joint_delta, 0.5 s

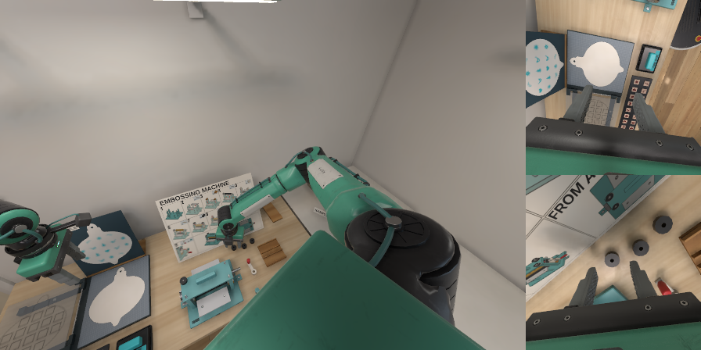R joints 65 43 -109 92 66 -57 -72, 517 -254 47, 0 -1 -100, -74 -67 0, 48. L joints 102 33 -115 96 -82 70 -48, 608 158 333, 0 0 -100, -95 31 0, 59. Torso joints 865. Base. Camera 118 -59 843, 54 -52 -66, -69 -73 0

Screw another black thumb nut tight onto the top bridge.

R477486502458500525485489 B500500500
